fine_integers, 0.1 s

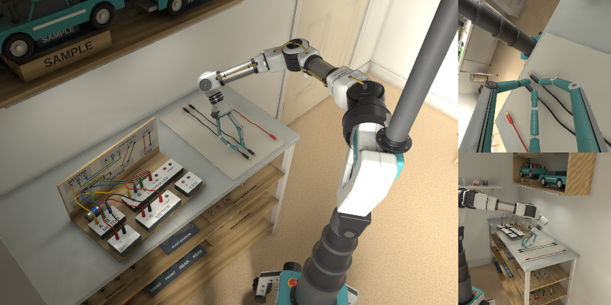R 408 -383 848, -56 39 -73, 60 -42 -68, 21, tips 0 -17 199, 14 9 199, -14 8 200. Base. Camera 284 821 2107, 9 -67 -73, -98 -19 4
40836,-38349,84784,-21633,-11304,4449,2053,0,-1666,19930,1420,862,19912,-1448,837,19972,0,0,0

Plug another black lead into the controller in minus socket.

39747,-37582,83737,-21701,-11100,4377,2049,0,-1671,19927,1381,790,19929,-1436,840,19977,-12,3,-1
